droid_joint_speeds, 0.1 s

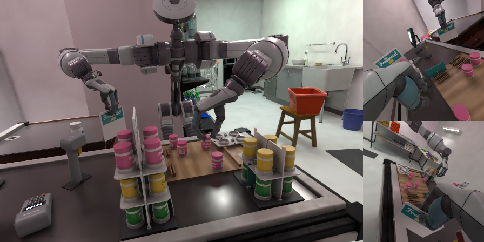R joints 108 112 -91 137 110 -46 -36, 402 -402 224, 5 7 -100, 64 76 8, 0, tips 21 48 153, 30 67 154, 7 67 154. L joints 114 26 -96 74 127 -60 -61, 793 -38 197, -2 -7 -100, 12 99 -8, 14, tips 21 -40 153, 29 -75 155, 6 -75 155. Torso joints 453. Camera 1427 -242 469, -93 17 -31, 20 98 -7

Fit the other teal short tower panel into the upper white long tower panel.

[0.01, 0.00, 0.02, 0.00, 0.01, -0.02, 0.01, 1.00, 0.000, 0.000, 0.000, 0.000, 0.000, 0.000, 0.000, 0.000, 0.000, -0.03, -0.32, -0.07, 0.06, -0.09, 0.19, 0.15, 0.88, 0.000, 0.000, 0.000, 0.000, 0.000, 0.000, 0.000, 0.000, 0.000, -0.008]
